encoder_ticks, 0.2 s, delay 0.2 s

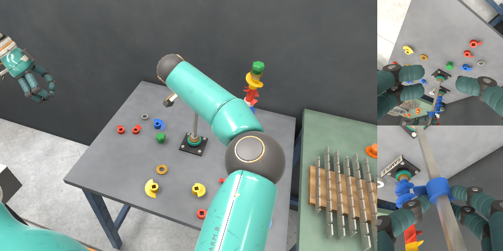R joints 138 26 -92 66 79 -70 4, 679 90 239, 62 3 -79, 26 94 24, 17, tips 0 -19 146, 12 20 147, -12 12 145. L joints 79 132 -51 105 147 -75 -134, 404 419 279, 22 -45 -87, 71 69 -18, 32, tips 0 25 130, 12 -24 131, -12 -24 130. Torso joints 362. Base. Camera 131 -217 763, 59 36 -72, 55 -83 3
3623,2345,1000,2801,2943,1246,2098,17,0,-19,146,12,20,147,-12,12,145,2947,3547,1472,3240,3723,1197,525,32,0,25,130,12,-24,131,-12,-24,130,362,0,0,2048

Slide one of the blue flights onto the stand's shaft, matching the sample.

3542,2324,952,2838,2859,1313,2187,2,0,-12,144,12,8,143,-12,12,145,2948,3547,1472,3239,3723,1197,525,33,0,25,130,12,-24,131,-12,-24,130,361,0,0,2048
